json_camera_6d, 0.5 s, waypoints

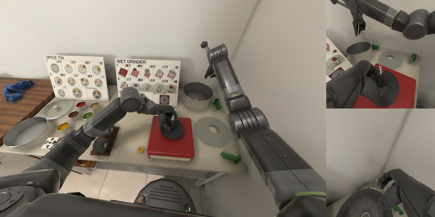R 287 -204 684, -16 40 91, 88 -36 31, 24, tips 15 28 124, 24 66 125, 6 67 126, -10 41 66, -21 39 60. L 39 79 499, 36 84 40, -72 53 -45, 12, tips 15 -28 124, 15 -66 125, 7 -45 63, -10 -43 56, -22 -42 51. Base. Head 7 47. Camera 576, 0 -66 -75
{"right": {"position": [0.287, -0.204, 0.684], "rotation": [-0.453, -0.843, 0.290, 0.878, -0.365, 0.310], "gripper": 0.024, "thumb": [0.015, 0.028, 0.124], "index": [0.024, 0.066, 0.125], "middle": [0.006, 0.067, 0.126], "ring": [-0.010, 0.041, 0.066], "little": [-0.021, 0.039, 0.060]}, "left": {"position": [0.039, 0.079, 0.499], "rotation": [0.589, 0.126, -0.798, -0.722, 0.526, -0.450], "gripper": 0.012, "thumb": [0.015, -0.028, 0.124], "index": [0.015, -0.066, 0.125], "middle": [0.007, -0.045, 0.063], "ring": [-0.010, -0.043, 0.056], "little": [-0.022, -0.042, 0.051]}, "base": [0.000, 0.000, 0.000], "head": [0.120, 0.819]}

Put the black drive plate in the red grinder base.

{"right": {"position": [0.287, -0.204, 0.684], "rotation": [-0.453, -0.843, 0.290, 0.878, -0.365, 0.310], "gripper": 0.024, "thumb": [0.015, 0.028, 0.124], "index": [0.024, 0.066, 0.125], "middle": [0.006, 0.066, 0.126], "ring": [-0.010, 0.041, 0.066], "little": [-0.021, 0.039, 0.060]}, "left": {"position": [0.039, 0.085, 0.507], "rotation": [0.590, 0.126, -0.797, -0.721, 0.527, -0.451], "gripper": 0.000, "thumb": [0.017, -0.047, 0.118], "index": [0.018, -0.046, 0.119], "middle": [0.007, -0.045, 0.063], "ring": [-0.010, -0.044, 0.056], "little": [-0.021, -0.041, 0.051]}, "base": [0.000, 0.000, 0.000], "head": [0.119, 0.819]}
